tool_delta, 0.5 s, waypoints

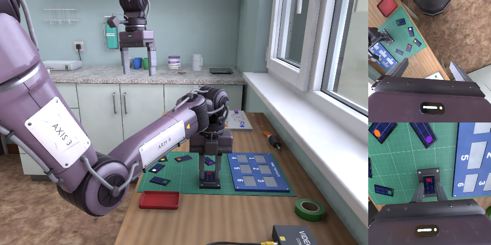R 71 394 691, 0 100 0, 100 0 -5, 30. L -142 147 897, 3 100 -6, -76 7 64, 110. Camera 417, 0 33 94, 100 0 0

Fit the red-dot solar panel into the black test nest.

R500499504500500500498 L500500500500500500500
